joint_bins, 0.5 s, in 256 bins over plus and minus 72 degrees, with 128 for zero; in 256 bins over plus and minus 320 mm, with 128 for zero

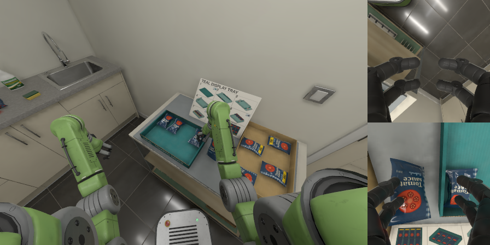R joints -2 -22 80 61 106 164 57, 466 -183 134, 1 1 -100, 63 78 1, 86, tips 18 -51 147, 18 51 147, -18 52 147, -18 -51 147. L joints 29 -16 76 58 105 165 -14, 435 394 135, 0 0 -100, 0 100 0, 24, tips 19 20 131, 18 -20 131, -18 -20 131, -18 19 130. Torso joints 751. Base. Camera 110 -6 744, 65 -6 -76, -9 -100 0

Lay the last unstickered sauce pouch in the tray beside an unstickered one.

136 134 110 137 137 118 129 174 128 128 128 128 128 128 128 128 128 128 128 128 128 128 128 128 128 128 128 48 128 128 128 128 128 128 128 128 128 128 128 128 128 128 128 128
